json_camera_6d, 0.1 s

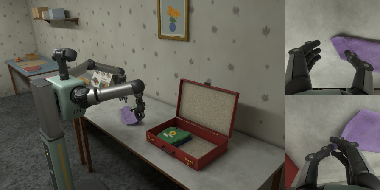R -15 193 1921, 7 88 47, -66 -32 68, 1, tips 0 -5 143, 23 2 145, 0 13 149, -23 1 145. L -183 51 2299, 4 91 40, 48 34 -81, 65, tips 0 42 145, 23 -40 147, 0 -40 147, -23 -41 147. Base. Camera 949, -6 -93 -36
{"right": {"position": [-0.015, 0.193, 1.921], "rotation": [-0.751, 0.355, -0.557, -0.657, -0.315, 0.685], "gripper": 0.001, "thumb": [0.000, -0.005, 0.143], "index": [0.023, 0.002, 0.145], "middle": [0.000, 0.013, 0.149], "ring": [-0.023, 0.001, 0.145]}, "left": {"position": [-0.183, 0.051, 2.299], "rotation": [0.875, -0.228, 0.426, 0.482, 0.336, -0.809], "gripper": 0.065, "thumb": [0.000, 0.042, 0.145], "index": [0.023, -0.040, 0.147], "middle": [0.000, -0.040, 0.147], "ring": [-0.023, -0.041, 0.147]}, "base": [0.000, 0.000, 0.000]}

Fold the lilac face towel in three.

{"right": {"position": [-0.015, 0.193, 1.921], "rotation": [-0.751, 0.355, -0.557, -0.657, -0.315, 0.685], "gripper": 0.000, "thumb": [0.000, 0.001, 0.140], "index": [0.023, 0.002, 0.145], "middle": [0.000, 0.002, 0.144], "ring": [-0.023, 0.001, 0.145]}, "left": {"position": [-0.182, 0.053, 2.299], "rotation": [0.875, -0.228, 0.426, 0.482, 0.336, -0.809], "gripper": 0.064, "thumb": [0.000, 0.040, 0.145], "index": [0.023, -0.039, 0.147], "middle": [0.000, -0.039, 0.147], "ring": [-0.023, -0.040, 0.147]}, "base": [0.000, 0.000, 0.000]}
